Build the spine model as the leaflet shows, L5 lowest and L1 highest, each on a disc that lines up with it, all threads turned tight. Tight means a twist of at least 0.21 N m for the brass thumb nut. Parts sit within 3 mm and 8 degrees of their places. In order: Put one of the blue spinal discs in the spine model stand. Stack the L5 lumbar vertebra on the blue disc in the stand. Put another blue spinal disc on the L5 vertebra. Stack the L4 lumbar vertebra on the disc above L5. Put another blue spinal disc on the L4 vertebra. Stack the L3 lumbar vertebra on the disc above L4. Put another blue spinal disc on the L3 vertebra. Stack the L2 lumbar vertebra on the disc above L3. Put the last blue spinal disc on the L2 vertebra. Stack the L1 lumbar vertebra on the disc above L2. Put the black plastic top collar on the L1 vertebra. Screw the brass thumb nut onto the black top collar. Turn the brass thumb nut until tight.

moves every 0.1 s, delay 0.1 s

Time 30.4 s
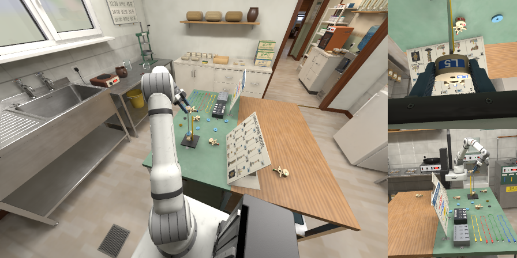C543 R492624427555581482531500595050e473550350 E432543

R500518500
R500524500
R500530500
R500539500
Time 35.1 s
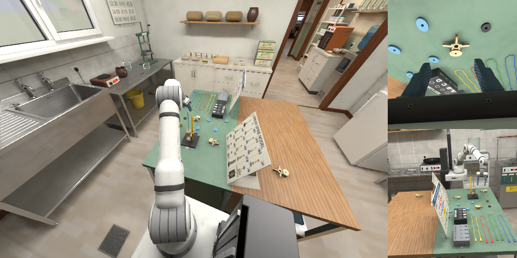C543 R488648471526591533421500562065e478566363 E432543

R516504515499473500500
R517507512499473500500
R517509510500472500500
R517512507501472500500
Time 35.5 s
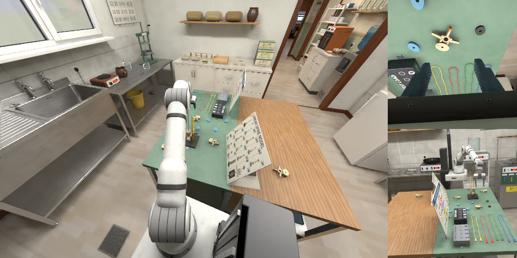C543 R496650478509592539402500520065e488571366 E432543

R517513504502472500500
R517516500502472500500
R517519498502472500500
R517520495502473501500
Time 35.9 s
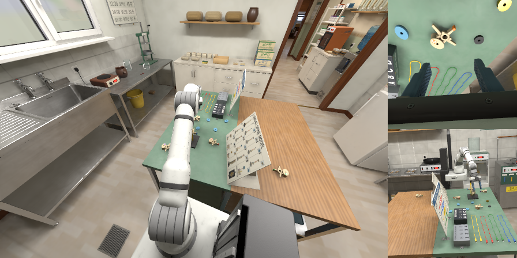C543 R503657479491591542402500480065e497576367 E432543

R516522491503473501500
R515524488504473502500
R514526484504473503500
R512528481505473504500
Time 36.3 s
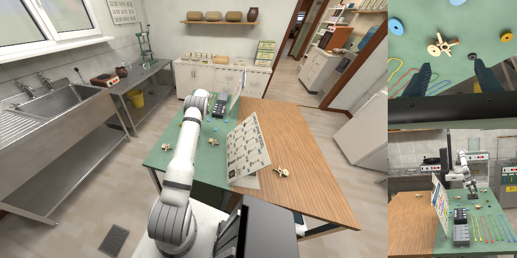C543 R509666475473588539418500443065e506582368 E432543

R510529478505474504500
R508528476504477504500
R505526477503480505500
R502521481503485504500
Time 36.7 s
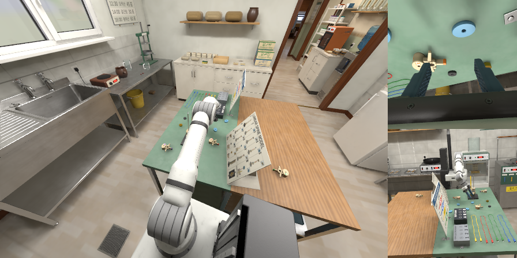C543 R513677467457584533440500420065e513587368 E432543

R500515486502490503500
R500507492
hold
hold
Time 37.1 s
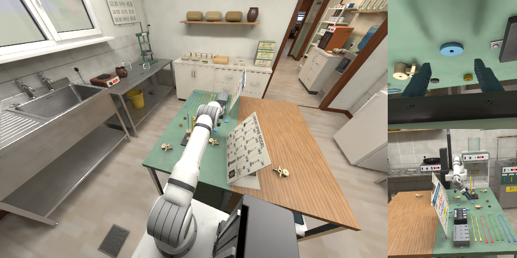C543 R514684461448581528453500412065e516591368 E432543

hold
R495507503
R490515506
R487521507
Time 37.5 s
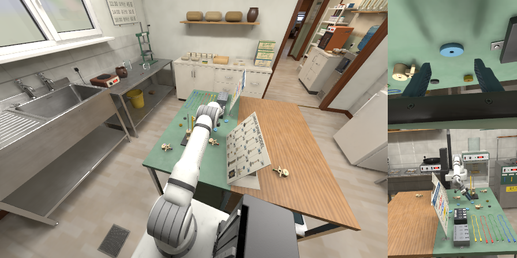C543 R512685462448581528453500412065e516592369 E432543

R488522506
R491517505
R494512503500500500460
R498506501500500500460
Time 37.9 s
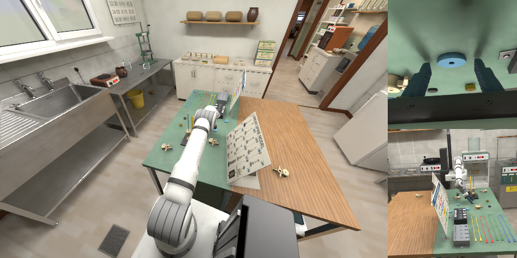C543 R508694464448581527453500412065e514600372 E432543

R500502500500500500460
R500500500500500500460
R500499500500500500460
R500500500500500500460
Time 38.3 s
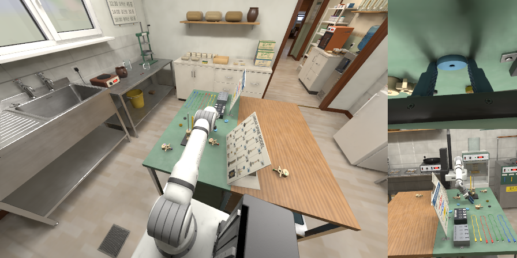C543 R508694464448581527453500412045e514600372 E432543

R500498500500501500490
R500492501500501500490
R501485503500503500490
R502478507500508500500
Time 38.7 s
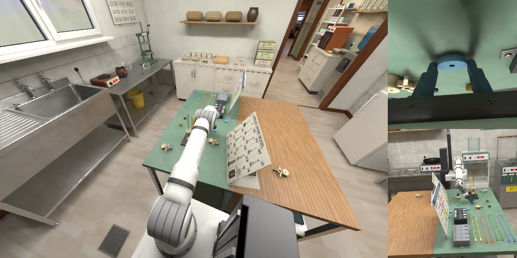C543 R508692465448581528452500412045e514599372 E432543

R502473512500514500500
R503467516500520500500
R505462519501524500500
R506459519501525500500
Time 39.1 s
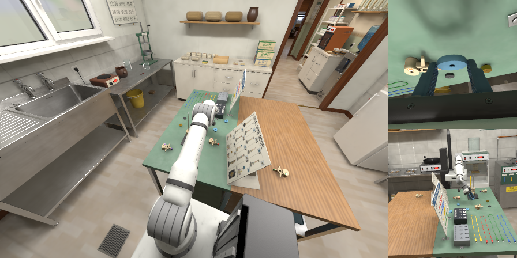C543 R509678471458581541429500429045e511586369 E432543

R505460517500526500500
R505462514500527500500
R505463512500527499500
R505463510500527499500
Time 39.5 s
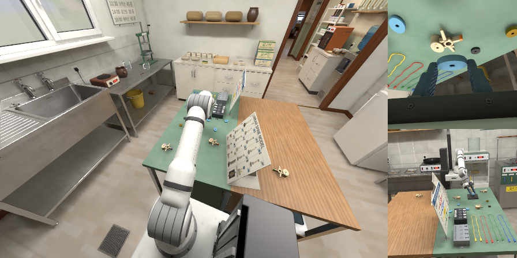C543 R511662477477581554408500462045e505573365 E432543

R505464507500527500500
R503467504500527500500
R503468501500527500500
R501470498500527500500
